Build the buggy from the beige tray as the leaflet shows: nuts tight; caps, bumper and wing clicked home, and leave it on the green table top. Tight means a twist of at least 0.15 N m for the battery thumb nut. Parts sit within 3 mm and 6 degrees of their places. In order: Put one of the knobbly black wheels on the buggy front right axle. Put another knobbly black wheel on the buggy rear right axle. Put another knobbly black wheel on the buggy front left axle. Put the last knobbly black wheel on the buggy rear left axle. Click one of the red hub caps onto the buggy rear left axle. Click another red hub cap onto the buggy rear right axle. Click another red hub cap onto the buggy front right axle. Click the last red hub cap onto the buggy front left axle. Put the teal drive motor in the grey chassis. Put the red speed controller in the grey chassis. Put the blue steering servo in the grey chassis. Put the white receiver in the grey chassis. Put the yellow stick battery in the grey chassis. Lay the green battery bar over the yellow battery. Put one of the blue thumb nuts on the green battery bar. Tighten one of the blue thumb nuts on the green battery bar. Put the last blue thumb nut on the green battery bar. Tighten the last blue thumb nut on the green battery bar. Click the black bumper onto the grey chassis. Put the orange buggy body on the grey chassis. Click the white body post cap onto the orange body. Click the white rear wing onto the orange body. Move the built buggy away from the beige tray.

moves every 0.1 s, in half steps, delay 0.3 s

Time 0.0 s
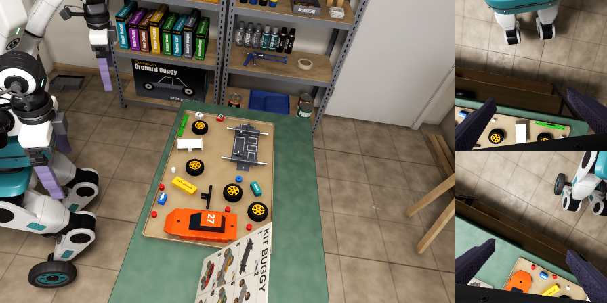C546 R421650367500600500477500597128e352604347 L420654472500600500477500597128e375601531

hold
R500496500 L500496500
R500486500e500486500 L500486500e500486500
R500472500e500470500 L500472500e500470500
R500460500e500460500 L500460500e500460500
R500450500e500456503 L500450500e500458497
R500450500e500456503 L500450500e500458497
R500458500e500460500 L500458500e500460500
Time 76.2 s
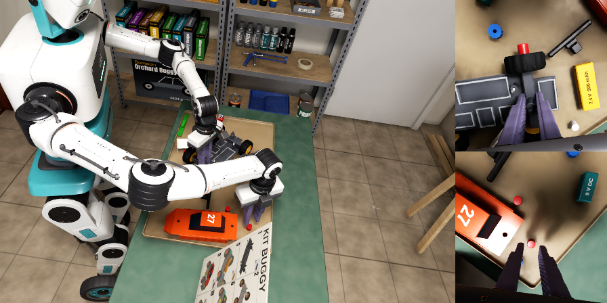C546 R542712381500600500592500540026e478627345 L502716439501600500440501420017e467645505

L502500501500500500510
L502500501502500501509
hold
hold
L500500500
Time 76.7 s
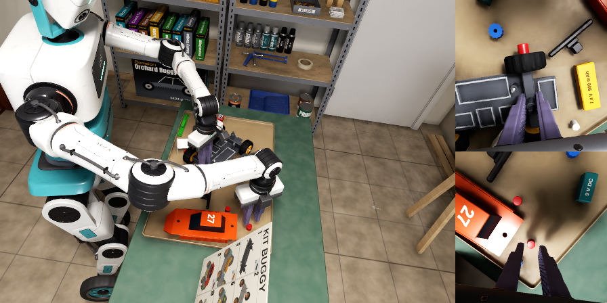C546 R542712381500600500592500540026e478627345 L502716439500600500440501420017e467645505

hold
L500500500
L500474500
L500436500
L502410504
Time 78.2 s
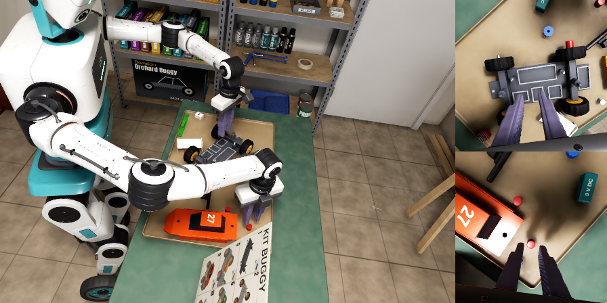C546 R542712381500600500592500540026e478627345 L520696463500600500440500420026e467633515

L508512509
hold
hold
L503506503
L506516505
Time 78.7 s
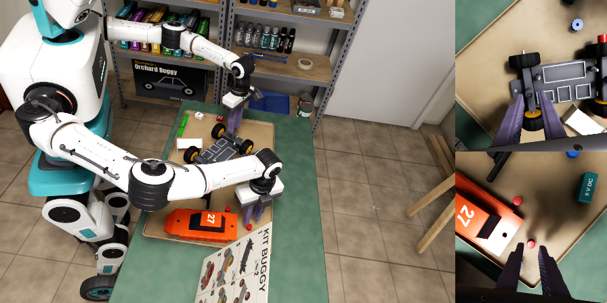C546 R542712381500600500592500540026e478627345 L528701473500600500440500420026e467635517

L505528504
R500506500 L502536501
R500526500 L500542500
R500548500 L500544500
R500552500 L500542500
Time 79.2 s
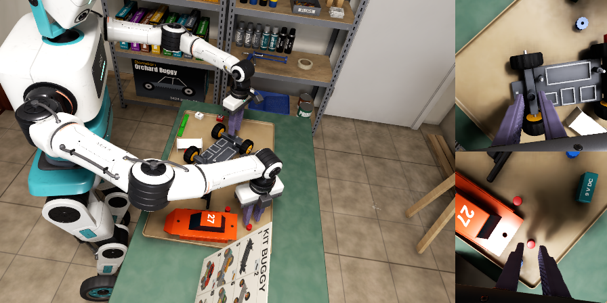C546 R542712381500600500592500540026e478627345 L529706474500600500440500420026e467636517

R500542500500500497473 L501534498500500500474
R500524500 L498518499
hold
R500500500
hold
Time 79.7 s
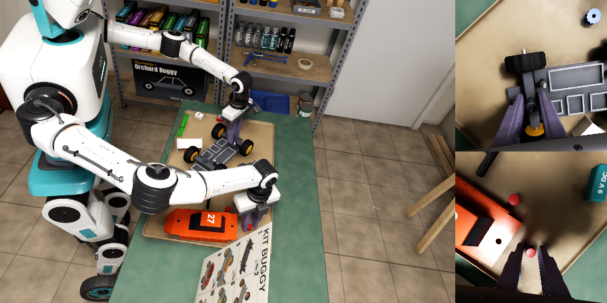C546 R542723381501600500591500540026e479632347 L528716473500600500440500420026e466641515

L500500500
R499494502502500501500 L500496500
R497468513507500503500 L500472500
R493442531515502507500 L497442503500502500500
R485438567528502513500 L490424515499508502500
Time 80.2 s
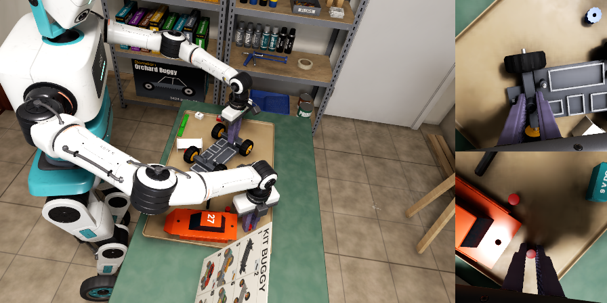C546 R542723381501600500591499540016e479633347 L528716474500600500440500420017e466642515

R475448601543500517500 L481422533497514500500
R472454621549500519500 L471428551497520500500
R473452627551502520500 L463434562497526503500
R471452628551502520500 L462436567499528504500
R471452626552502519500e509524520 L462436567500530503500
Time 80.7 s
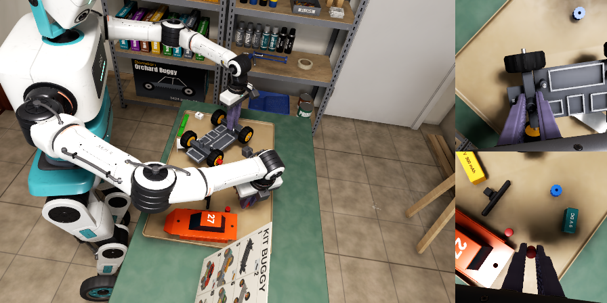C546 R537708402488595530592499539016e479632347 L525698481502600501432502427017e465633527

R471450626552500519500 L463436565499530502500
R472448624551500520500 L463436565497528503500
R474448622552502521500 L462438567499528504500
R475448621552502521500 L466444562500526503500
R475446621551502520500 L472468547500520503500
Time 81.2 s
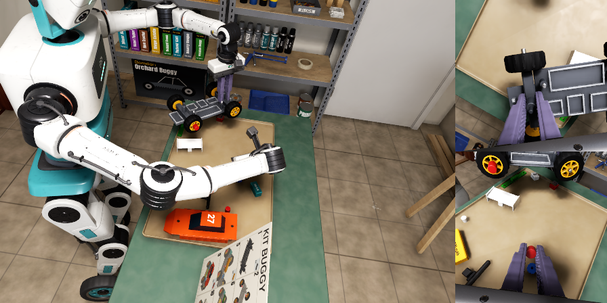C546 R530696433474570567592498538016e481638353 L515683497502600500415502447017e458628542

R474446618551502520500 L482492529499512502500
R476446616549502519500 L492504514
R477450612547500518500
R476462596536500513500 L498498499499500504500
R479478578521502509500
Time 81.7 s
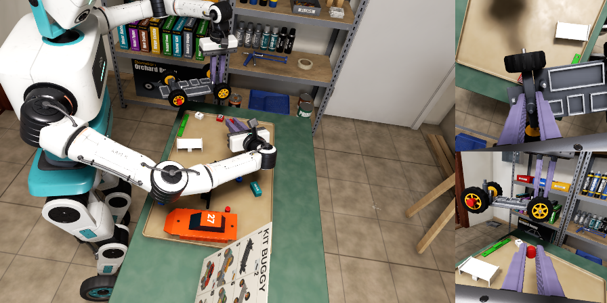C546 R522681467465525590593500537016e482651366 L508674510502600500407502464017e449624554

R486490543
R494498513503500500500
L500498500
hold
hold
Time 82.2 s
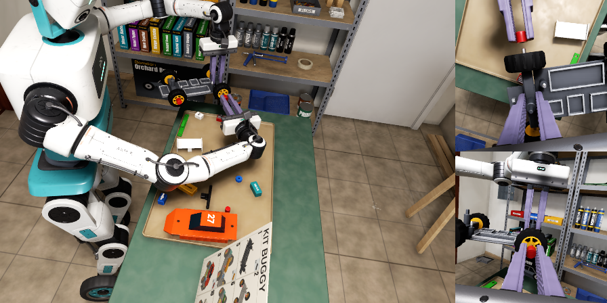C546 R517674487464500593593500536016e481661381 L508674510501600500407501464017e449624554

hold
hold
hold
R498498506
R496496512
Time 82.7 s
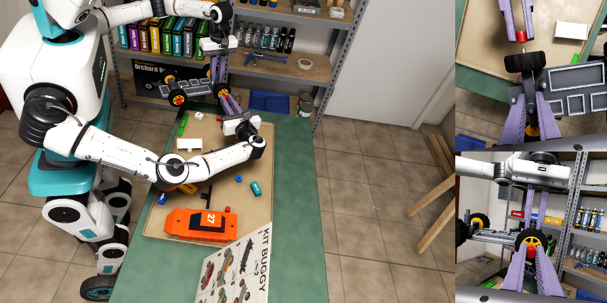C546 R517674487464500593593500536016e481661381 L508674510501600500407501464017e449624554

R492498519e502494507
R494500521
R494500513
hold
R500500500
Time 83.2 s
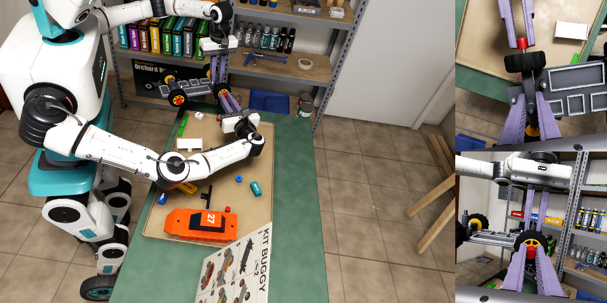C546 R516673490464500593593499536016e481660382 L508674510500600500407500464017e449624554

hold
R499498502 L500498497
R492498507500498500500 L502496488496502502500
R484496513503496500500 L503494480494504501500
R477494520503494500500 L507492469493504499500
R470492527503492500500 L509490461490506497500
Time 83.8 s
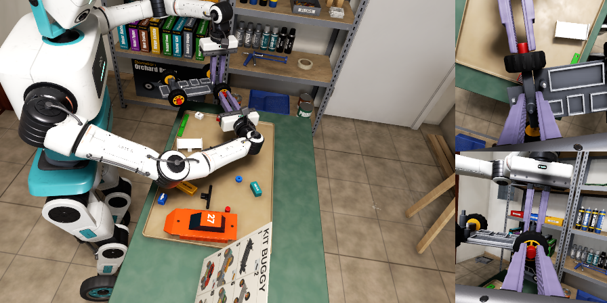C546 R515673491464500593593500536016e481660383 L508674510500600500407500464017e449624554

R469492529 L509492461
R473494530 L509494466
R484496523500496500500 L506496479491500498500
R493498515500500500500 L503500493494498498500
R498500509500502500500 L500502503497498500500
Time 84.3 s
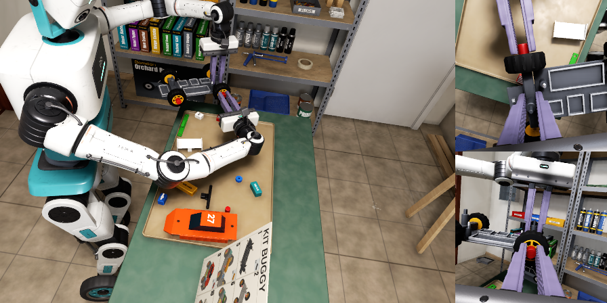C546 R515673490463500593593499537016e481660383 L508674509499600501406500465017e450624553

R503502503500502500500 L498502509499498502500
R506502499 L499500507500498503500
R505500497 L498498506
hold
hold
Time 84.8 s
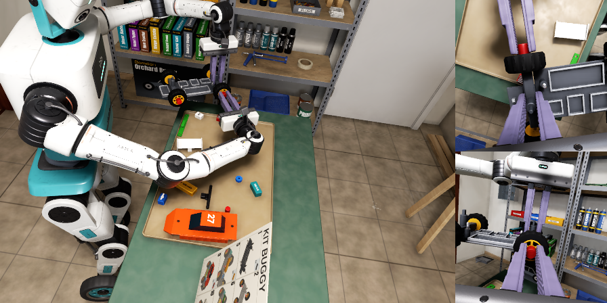C546 R515673491463500593593499537016e481660383 L508674510500600500407500464017e449624554

hold
hold
hold
hold
R505500494500502500510
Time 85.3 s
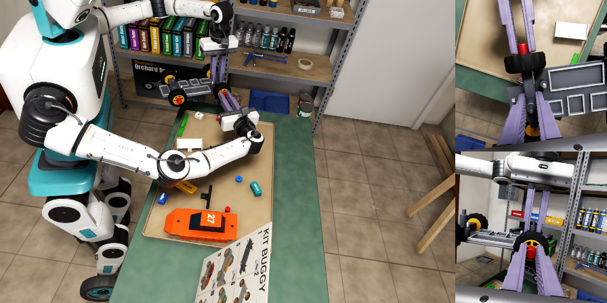C546 R515673491463500593593499537016e481660384 L508674510500600500407500464017e449624554

hold
hold
hold
hold
hold
R501502493499500502500 L497498497499492502500
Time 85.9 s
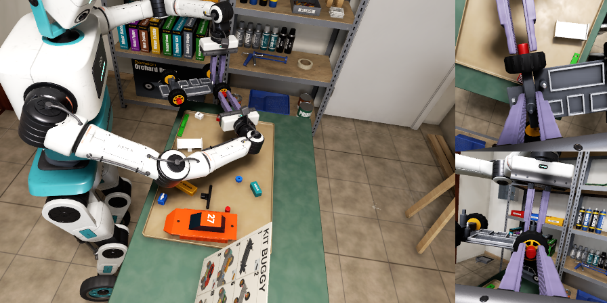C546 R516673491464500593593499536026e481660383 L508675510500600500407500464017e449624554

R505504478494500501500 L493502497499478502500
R508512455486500499500 L490504497500466503500
R509522428474502497500 L490502497500460503500
R511534406461502497500 L488502493499454502500
R508542394448502497500 L483506492499438502500
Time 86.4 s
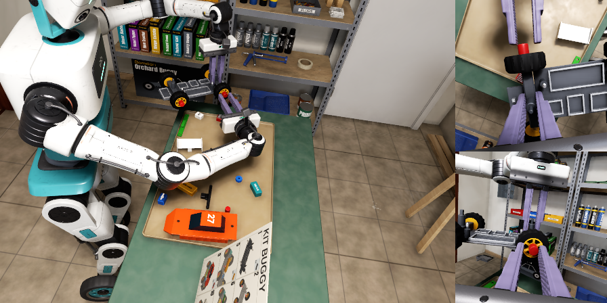C546 R517674487464503593593501536026e481659381 L507675510500600500412500453017e449624555

R505548389440504495500e501426419 L479508494499426502500
R506552384437508496500 L478508492500420503500
R507552383437510493500 L478508492500420503500
R507550380437510493500 L478510492499420502500
R508548378437512493500 L478510492497420500500
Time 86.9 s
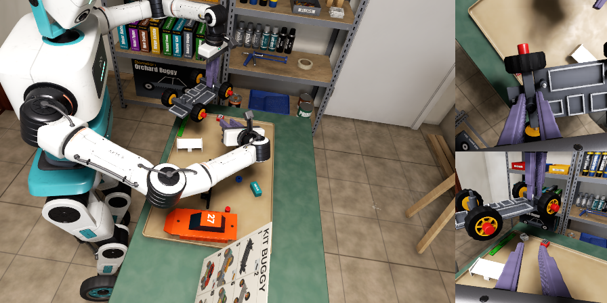C546 R520687457470550581595513527026e481643356 L502677508500600501460501408017e447626556

R508546378438514491500 L479508491497420500500
R508540388445514489500e489448478 L479506491497420500500e495504506
R507530411456510491500 L479508491497420500500e490510510
R504522431465508492500 L481508492497420500500e492506509
R503522438469508493500 L481508492497420500500e492502507
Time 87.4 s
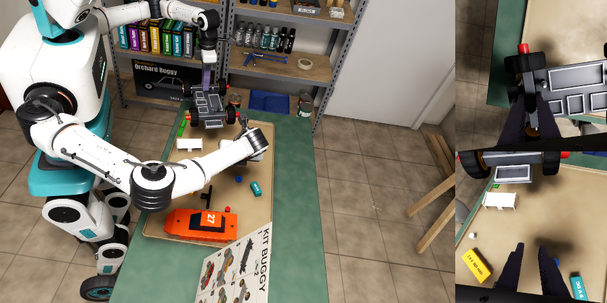C546 R522699427483587547599515508026e479630346 L497680506500600501529501404017e446627558

R504522437471510492500 L481508492497420500500e490506510
R506518438471508492500 L479508491498420499500
R503520446472508493500 L478510492498420499500
R504520460479506494500 L481508492498422499500
R502524468485504496500 L482512493498430499500
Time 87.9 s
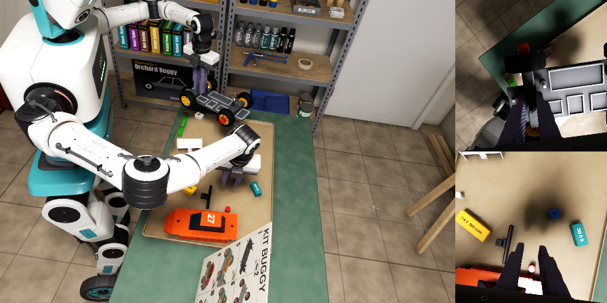C546 R524705407494598518600507495026e476622343 L492683504499600500588501452017e444629560

R501524473488504496500 L488522496498450499500
R500520477488504496500 L493524497500470497500
R500510487 L497512497500486497500
hold
L502498501501500498500
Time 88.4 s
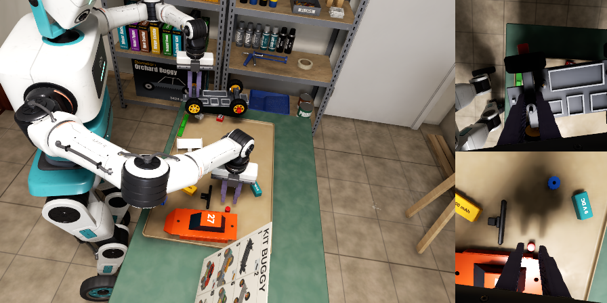C546 R525711397500600502599500489026e476621343 L487688503499600499599501512017e442631562

hold
hold
L501496498
L501496498501498496500
R500514500
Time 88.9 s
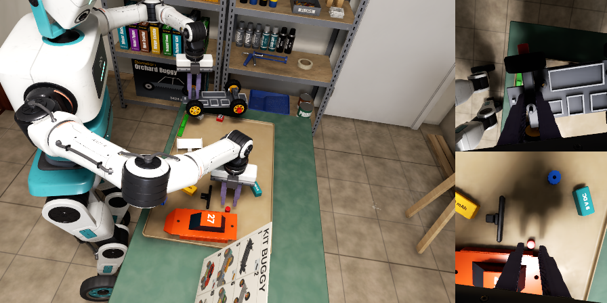C546 R525712396500600500599500489026e476621343 L487690503499600500599501516017e441632562

R500538500 L500498500501500498500
R500552500
R500548500
R500532500500500500474
R500514500
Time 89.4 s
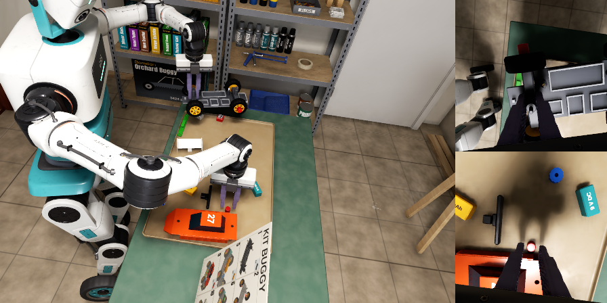C546 R525718396500600500599500489026e477623344 L487689502500600500599500517017e442632562

hold
hold
hold
hold
R497480503503500500500
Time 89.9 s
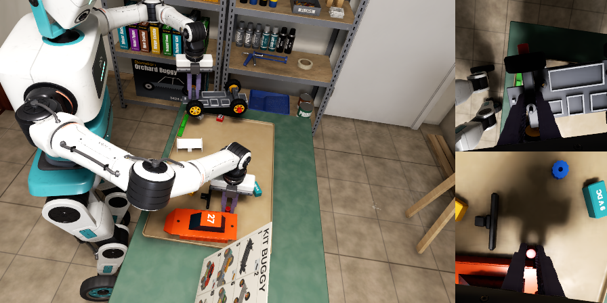C546 R525723396500600500599500489016e478627345 L487689502500600500599500517017e442632561

R494448511507498501500 L503498497
R485434534519496502500
R472446567536494506500
R461462597552492506500e480510471
R455470610561490508500
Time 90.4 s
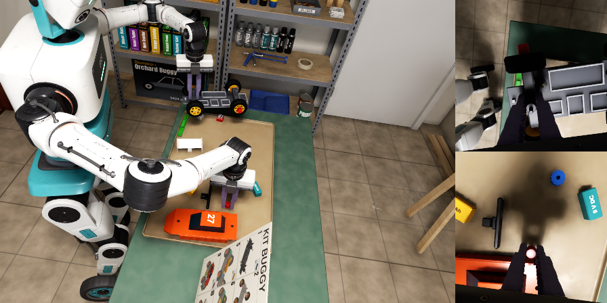C546 R524716398500600504599501490016e477625343 L487689502500600500599500517017e442632561

R453468613565488506500
R451468615566490504500
R453466613567492503500
R454464612567492503500
R454462612567492503500
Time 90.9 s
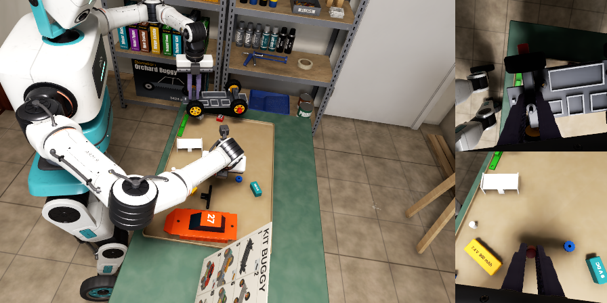C546 R512706425491585552600509502016e471629335 L487690502500600500599500517017e442632561

R452462610567494500500
R455462605567496500500e483598525
R454462602567498500500
R462466595557500499500
R474476584540500499500
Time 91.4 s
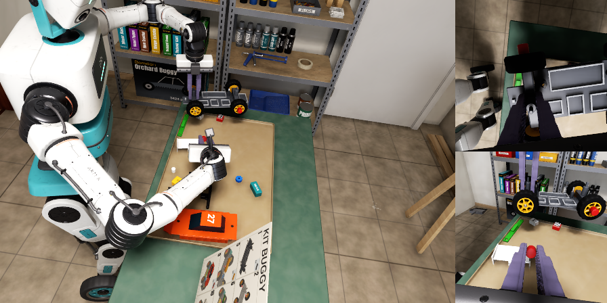C546 R499695456484538591599506514016e467649335 L487690502500600500599500517017e442632561

R482486560524500499500
R492494527
hold
R498500499
hold
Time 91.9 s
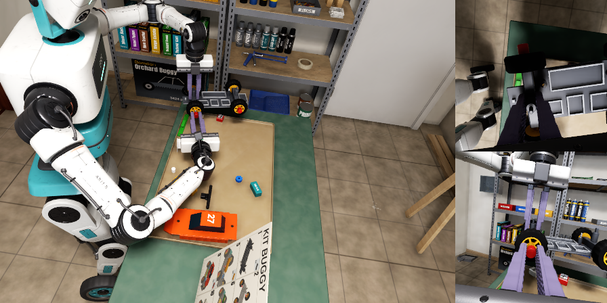C546 R491689477484500599599500516016e463673348 L487690502500600500599500517017e442632561

hold
R499500507503500500500
R497500516503498500500
R497500520
R498500522
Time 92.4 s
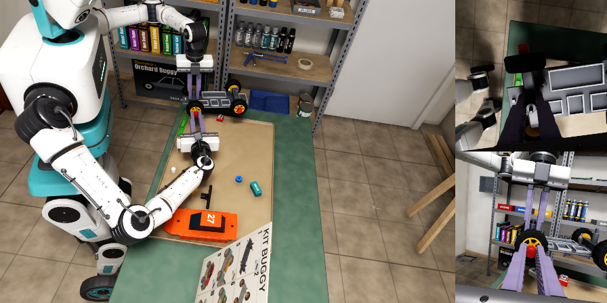C546 R491689477484500599599500516016e462673348 L487689502500600500599500517017e442632561

R497500513
hold
hold
hold
R493498505 L503496490498502496500
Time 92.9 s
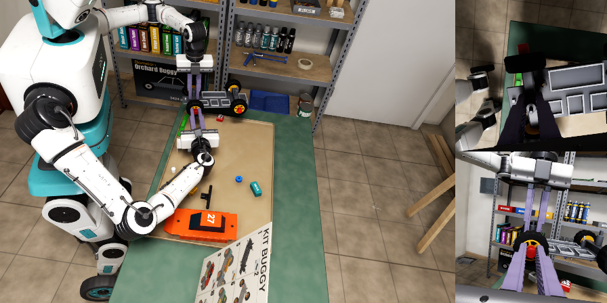C546 R490689482483499599599500517016e463675352 L487690502500600500599500517017e442632561

R490494510502498501500 L503494480495504496500
R483492515504496501500 L503492471494504495500
R479490519504494501500 L505494465489504494500
R480490522 L505494465
R483490525 L505494471
R489496520503498500500 L505496484494500495500
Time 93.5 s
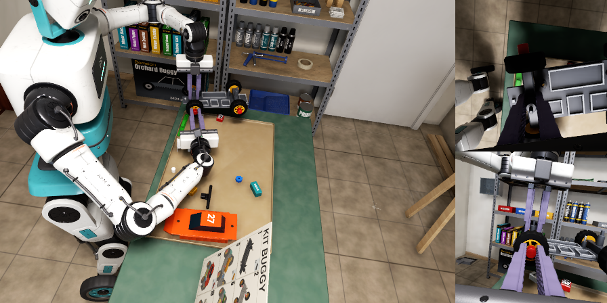C546 R490689481483499599599500517016e463675352 L487689501500600501599500515017e443632561

R496500515500500500500 L504500495495498496500
R502502510 L502500504498496496500
R505502504498500499500 L502500510500496497500
R506502499 L501498508501498498500
R503502497
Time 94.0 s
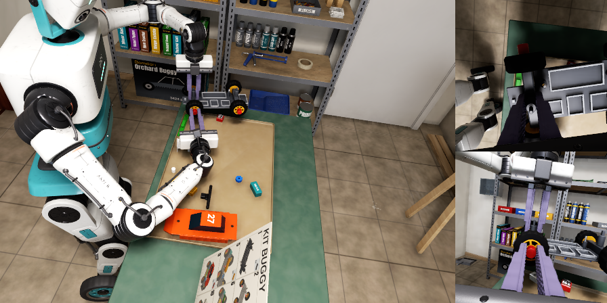C546 R490689481483499599599500517016e463675352 L487689501500600500599500515017e443632561

hold
hold
hold
hold
R504502495500502500510
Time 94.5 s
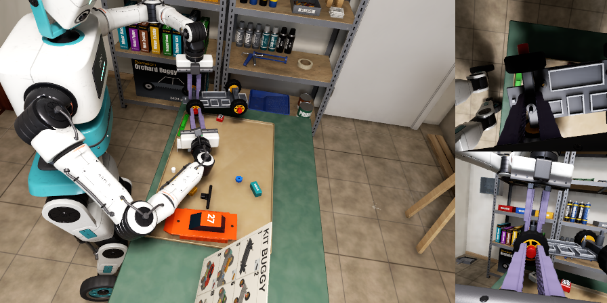C546 R490689482483499599599500517016e463675353 L487690502500600500599500516017e442632561

hold
hold
hold
hold
hold
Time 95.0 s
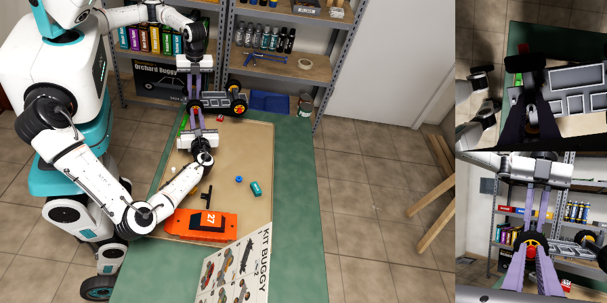C546 R490689482483499599599500517016e463675353 L487690502500600500599500516017e442632561

R505496484495500503500
R519490454485500509500e513454462
R536482436472502516500e527416447 L512504492501516498500
R550470438457504527500e543378453 L530512478501548498500
R553468447453506529500 L545520467501570498500
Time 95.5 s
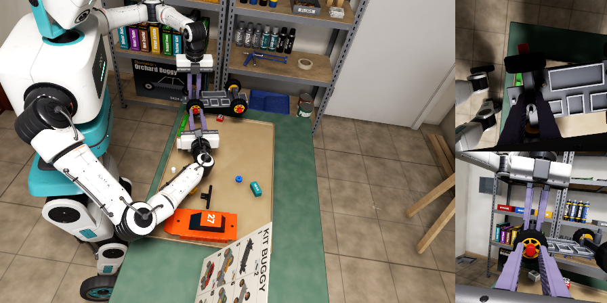C546 R491689480484501599599501516026e463674351 L487689503500600501599500517017e442632561

R532480469471504517500 L551522462500578497500
L553522460500582497500
L554522461501584496500
R509496492493502505537 L554524461501582496500
R535488466471510517500 L551522462498580496500
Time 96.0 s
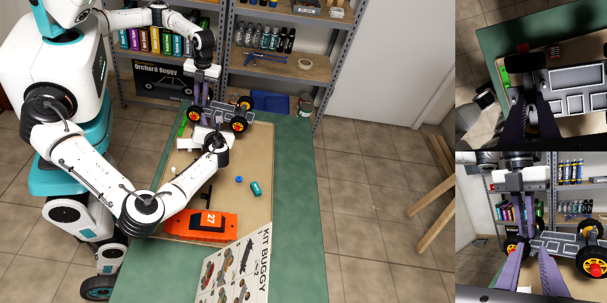C546 R502683466484529594597524509026e472648341 L496694496499600501595502470017e449634554

R560484441448516530500 L550522463498578496500
R579496425437524534500 L551522462498578496500
R585516417432530533500 L553524460498582499500
R587528411433536529500 L554524459498584499500
R587536411434540524500 L553524460498584499500
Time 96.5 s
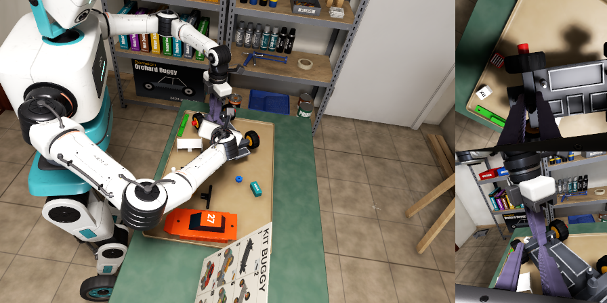C546 R510681459486546587593537496035e475635341 L510701486500600502546502411017e459635540

R580550416432544520500 L547526464498582499500
R574566424433548516500e529462595 L541528469497576497500
R570578425435550507500e528482602 L526528480497552497500
R565582429439548502500e525514603 L511526493498526499500
R549578445452540500500e519540585 L503524497497514500500
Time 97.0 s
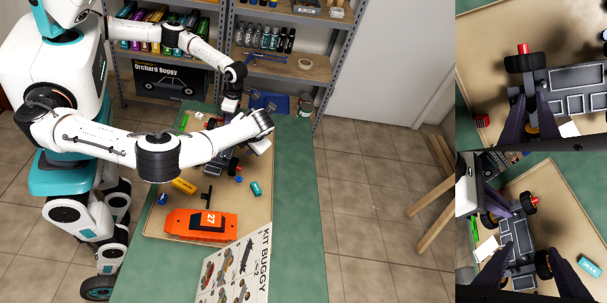C546 R533689436492588548570539441063e482615356 L524708476500600502468502405017e466637521

R533570465467528496500e512550558 L501522498497512500500
R515544484483514496500 L501510498497508503500
hold
R499504502 L498500499
hold
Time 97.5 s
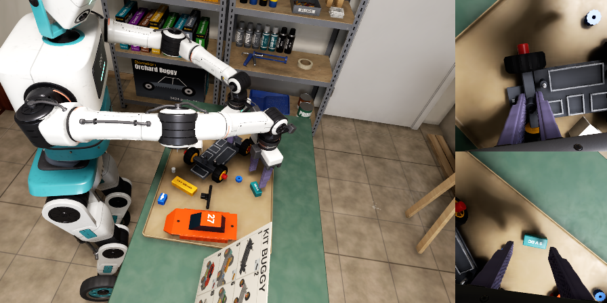C546 R549709419499600502538502408063e488619380 L528716473501600500442501419017e466640516

L499500502
hold
hold
R499502502
hold
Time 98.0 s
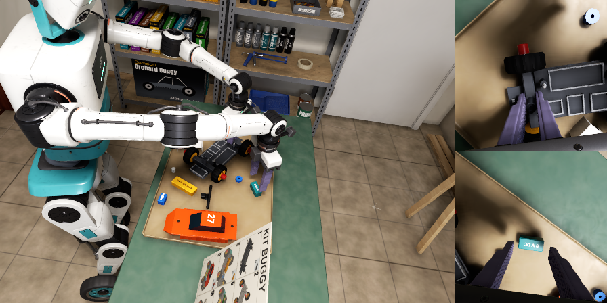C546 R550711418500600500537500407063e488621381 L528716473500600500441500420017e466641515

hold
R500500500
hold
R500512500
R500534500
R500546500
R500542500
